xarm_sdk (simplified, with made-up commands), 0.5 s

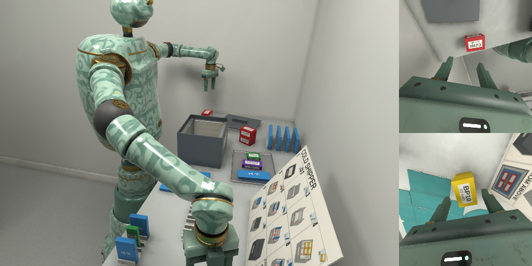R 405 -660 972, 0 0 -100, 96 30 0, 72. L 356 480 1090, -1 -1 -100, -63 -78 1, 56. Base. Camera 402 -1016 1498, -6 90 -44, 100 8 2
right.set_servo_cartesian([404.9, -660.4, 972.1, -179.8, -0.1, 107.2])
right.set_gripper_position(560)
left.set_servo_cartesian([356.3, 479.8, 1090.2, 179.4, 0.3, -38.9])
left.set_gripper_position(434)
base.move(0.0, 0.0, 0.0)

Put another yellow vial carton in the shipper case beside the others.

right.set_servo_cartesian([405.6, -662.8, 950.2, -180.0, -0.5, 106.7])
left.set_servo_cartesian([356.5, 479.5, 1090.1, 179.4, 0.3, -38.9])
